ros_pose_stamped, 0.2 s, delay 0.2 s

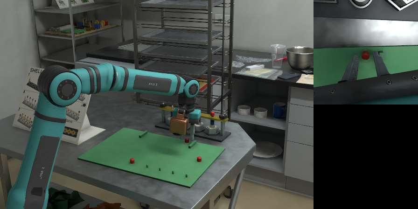R 813 29 33, 0 1 -100, 63 -78 0, 34. Camera -188 -1311 799, 50 79 -35, 84 -55 -3
pose: {position: {x: 0.8134, y: 0.0292, z: 0.0333}, orientation: {x: -0.943, y: -0.333, z: -0.003, w: 0.002}}
gripper: {position: 0.0337}

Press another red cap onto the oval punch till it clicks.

pose: {position: {x: 0.8132, y: 0.0297, z: 0.0261}, orientation: {x: -0.943, y: -0.332, z: -0.003, w: 0.002}}
